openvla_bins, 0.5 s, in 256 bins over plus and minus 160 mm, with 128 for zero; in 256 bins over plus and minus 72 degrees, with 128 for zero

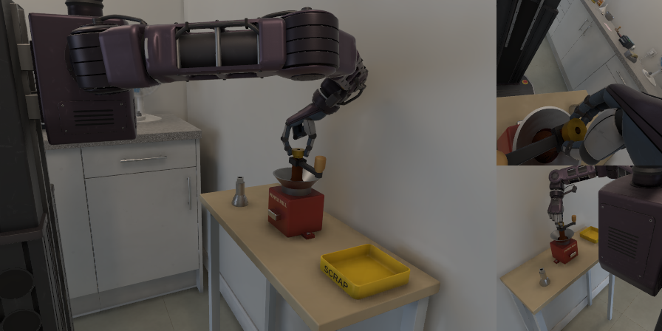R 117 -34 816, -2 96 28, -88 -15 45, 24, tips 12 20 104, 20 56 106, 5 56 105, -9 36 47, -18 35 43. Base. Camera 386, 1 -96 -28

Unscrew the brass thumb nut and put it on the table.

129 128 128 126 189 146 125 125 103 134 129 147 131 129 144 131 128 128 129 128 128 129 128 128 128
